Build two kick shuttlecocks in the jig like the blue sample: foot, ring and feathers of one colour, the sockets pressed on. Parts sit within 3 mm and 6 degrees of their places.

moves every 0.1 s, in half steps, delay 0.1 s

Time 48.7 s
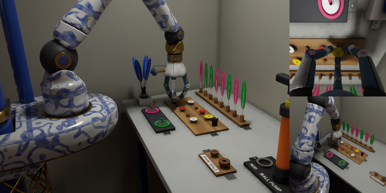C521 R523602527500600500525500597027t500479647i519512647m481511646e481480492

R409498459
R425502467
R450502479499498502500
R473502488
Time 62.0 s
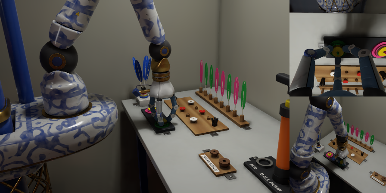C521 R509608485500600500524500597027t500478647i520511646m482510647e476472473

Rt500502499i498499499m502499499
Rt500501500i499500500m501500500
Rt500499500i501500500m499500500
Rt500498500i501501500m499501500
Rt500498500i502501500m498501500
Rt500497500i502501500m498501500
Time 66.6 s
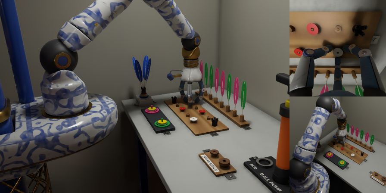C521 R541610532500600500525500597032t500476647i521512647m479512647e492493496

Rt500506500i496497500m505497500
Rt500502499i499499499m502499499
Rt500503498i496497498m504498498
Rt500502498
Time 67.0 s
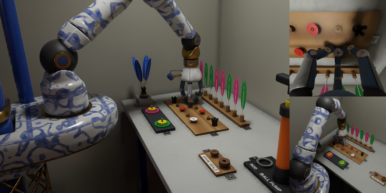C521 R541610532500600500525500597024t500481647i518511647m483510647e492493496

R500498500m503498498
R500494500i496498498
R500492500
R500486500
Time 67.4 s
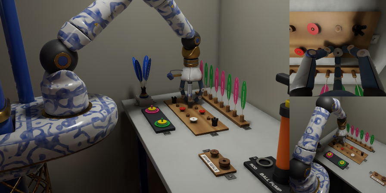C521 R541609532500600500525500597024t500480647i518510646m483510646e492493496

R500474500
R485464494
R461462485
R436470476
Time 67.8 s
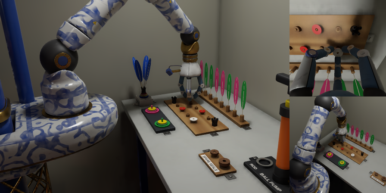C521 R539604531500600500525500597024t500480647i517510646m483510646e489489495

R418486469
R406498465
R402502465
R406502467
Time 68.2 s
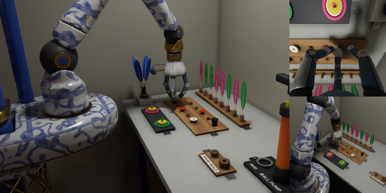C521 R521601524501600500525500597024t500480647i517510646m483510646e480479491

R416502468
R435500475
R459500484
R478500492
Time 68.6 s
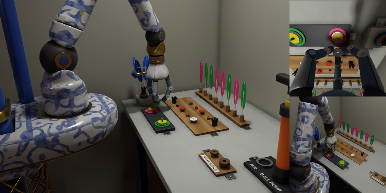C521 R505601518501600500525500597024t500480647i517510646m483510646e471472488

R489500496
hold
hold
hold
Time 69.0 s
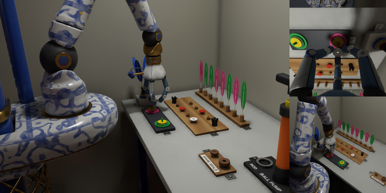C521 R503601518500600500525500597024t500480647i517510646m483510646e469471488

hold
R500500500
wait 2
R489506496
R479510494
R479512494i497497499
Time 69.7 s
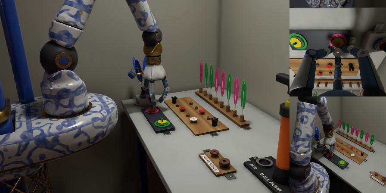C521 R503602517500600500525500597024t500480647i517510646m483510646e470471488

R486510497
R494510498
R498508499
R500506500
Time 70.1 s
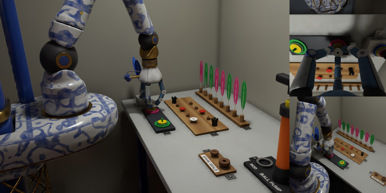C521 R500604517500600500525500597024t500480647i518510646m483510646e469471489

R500506500
hold
R500502500
hold
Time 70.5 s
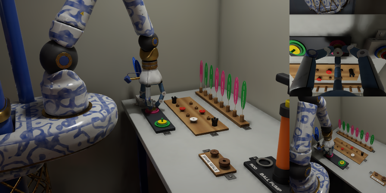C521 R500606517500600499525501597024t500480647i518510647m483510646e470472489

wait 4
R500504500
R500508500
R500508500
Rt500503499m502499500
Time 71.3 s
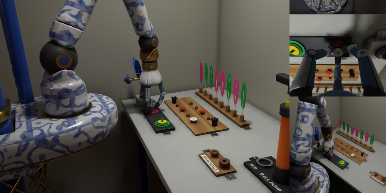C521 R500606517500600500525500597024t500480647i518510647m483510646e471472490

hold
hold
Rt500501499i498499499m501499499
Rt500499500i501500500m500500499
